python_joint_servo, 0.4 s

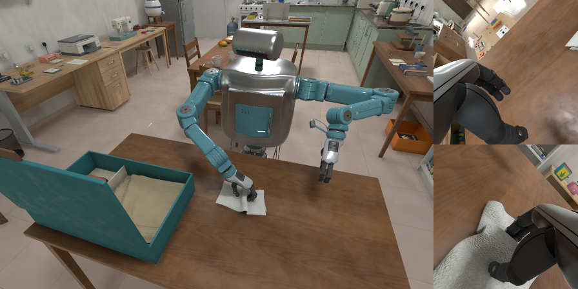R joints 90 10 -89 61 106 -54 -46, 568 44 818, 0 0 -100, 3 100 0, 35, tips 16 25 123, 21 73 125, 4 76 124. L joints 116 81 -99 128 67 -68 52, 482 332 951, 0 -1 -100, -100 0 0, 57, tips 15 -11 124, 21 -83 125, 4 -83 125. Torso joints 219. Base. Camera 1229 165 1592, -75 -26 -60, -31 95 -2
right.servo_j([1.565, 0.166, -1.562, 1.071, 1.848, -0.948, -0.803])
right.gripper.move(0.035)
right.move_thumb(0.016, 0.025, 0.123)
right.move_index(0.021, 0.073, 0.125)
right.move_middle(0.004, 0.076, 0.124)
left.servo_j([2.029, 1.411, -1.728, 2.238, 1.168, -1.185, 0.910])
left.gripper.move(0.057)
left.move_thumb(0.015, -0.011, 0.124)
left.move_index(0.021, -0.083, 0.125)
left.move_middle(0.004, -0.083, 0.125)
torso.move(0.219)
base.move(0.000, 0.000, 0.000)

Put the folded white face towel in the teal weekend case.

right.servo_j([1.560, 0.163, -1.565, 1.065, 1.846, -0.948, -0.808])
right.gripper.move(0.064)
right.move_thumb(0.015, 0.007, 0.124)
right.move_index(0.021, 0.086, 0.125)
right.move_middle(0.004, 0.084, 0.125)
left.servo_j([2.029, 1.410, -1.728, 2.237, 1.168, -1.185, 0.909])
left.move_index(0.021, -0.082, 0.125)
